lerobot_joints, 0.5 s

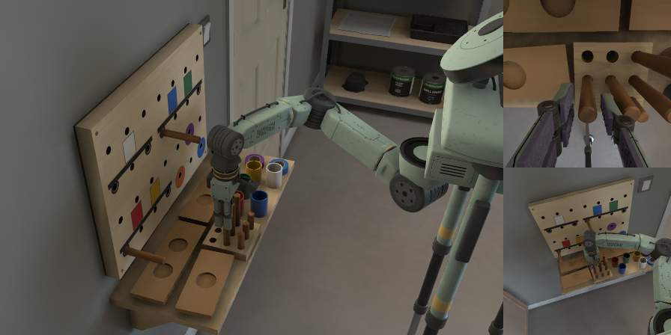R joints 34 101 -80 102 102 -97 70, 696 155 128, 1 0 -100, 0 -100 0, 31. Torso joints 568. Base. Camera 311 1156 1100, 24 -76 -60, -95 -31 2
{"j1.pos": 33.7, "j2.pos": 100.7, "j3.pos": -79.9, "j4.pos": 101.7, "j5.pos": 102.2, "j6.pos": -97.4, "j7.pos": 69.7, "grip.pos": 26, "t1.pos": 568.0, "forward.pos": 0.0, "left.pos": 0.0, "turn_left.pos": 0.0}

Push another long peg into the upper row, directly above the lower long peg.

{"j1.pos": 34.0, "j2.pos": 101.1, "j3.pos": -80.7, "j4.pos": 102.1, "j5.pos": 102.5, "j6.pos": -96.4, "j7.pos": 69.7, "grip.pos": 0, "t1.pos": 567.9, "forward.pos": 0.0, "left.pos": 0.0, "turn_left.pos": 0.0}
